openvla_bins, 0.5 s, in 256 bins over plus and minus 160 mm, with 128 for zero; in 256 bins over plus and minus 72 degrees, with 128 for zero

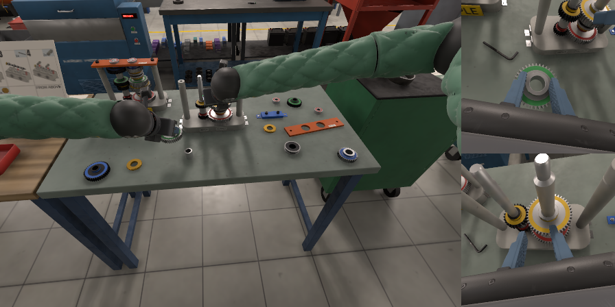R -51 -182 796, -20 0 98, 96 -20 20, 37. L -198 -78 719, 15 0 99, 98 16 -15, 37. Base. Head -6 45. Camera 576, 0 -70 -72

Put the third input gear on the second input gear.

214 125 145 128 125 125 103 160 69 120 128 126 126 0 128 128 128 128 128
